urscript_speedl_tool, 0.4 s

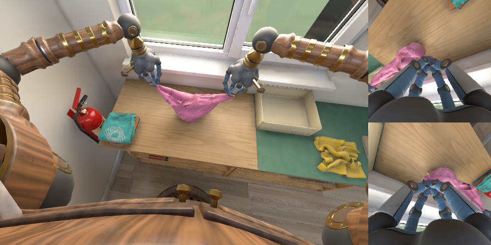R 229 639 511, -15 99 2, -94 -15 31, 1, tips 0 -9 179, 9 1 181, 1 12 180, -11 3 180. L -154 639 574, 16 99 -3, -99 15 -6, 0, tips 0 9 180, 11 2 183, -1 -11 182, -12 -1 182. Base. Camera 1782, 0 88 47, 100 0 0

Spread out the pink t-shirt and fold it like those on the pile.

speedl(in_tool([-0.069, 0.022, -0.088, 0.00, 0.00, 0.05]), a=5) # right
rq_move(255) # right
set_thumb([0.000, 0.000, 0.000]) # right
set_index([0.000, 0.000, 0.000]) # right
set_middle([0.000, 0.000, 0.000]) # right
set_ring([0.000, 0.000, 0.000]) # right
speedl(in_tool([-0.068, -0.026, -0.087, 0.00, 0.00, -0.07]), a=5) # left
rq_move(255) # left
set_thumb([0.000, 0.000, 0.000]) # left
set_index([0.000, 0.000, 0.000]) # left
set_middle([0.000, 0.000, 0.000]) # left
set_ring([0.000, 0.000, 0.000]) # left
set_base([0.000, 0.000, 0.000])
